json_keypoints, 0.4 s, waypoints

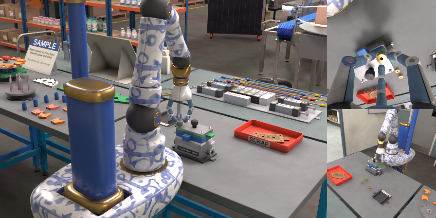R 373 83 144, 0 0 -100, 84 54 0, 30, tips 0 -23 147, 19 11 146, -20 12 147. Base. Camera -877 -813 784, 73 57 -36, 62 -79 1
{"arm": {"points": [372.8, 82.9, 263.5, 352.1, 69.9, 143.4, 393.8, 96.9, 143.6], "thumb": [0.0, -23.1, 146.7], "index": [19.3, 11.4, 146.1], "middle": [-19.9, 11.6, 146.7]}, "base": [0.0, 0.0, 0.000]}

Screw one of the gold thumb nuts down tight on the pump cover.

{"arm": {"points": [373.3, 83.1, 260.6, 372.8, 58.5, 140.5, 373.2, 108.8, 140.7], "thumb": [0.0, -23.1, 147.1], "index": [19.8, 11.4, 146.5], "middle": [-19.5, 11.5, 146.8]}, "base": [-0.1, 0.1, 0.000]}
